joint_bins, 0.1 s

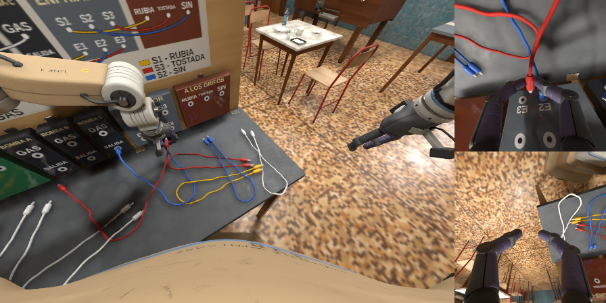R joints 141 62 -122 128 -79 16 53, 344 -368 240, 20 3 -98, -17 99 0, 27, tips 0 -22 146, 0 22 146. L joints 101 25 -113 101 -71 -15 93, 468 238 101, 34 11 -93, -32 95 0, 11, tips 0 14 146, 0 -13 146. Torso joints 527. Base. Head 0 54. Camera 93 -2 567, 58 0 -81, 0 -100 0

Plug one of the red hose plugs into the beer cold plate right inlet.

128 128 128 128 128 128 128 55 128 128 128 128 128 128 128 124 129 123 126 130 131 0 128 128 128 128 128 128 128 128 128 128 128 128
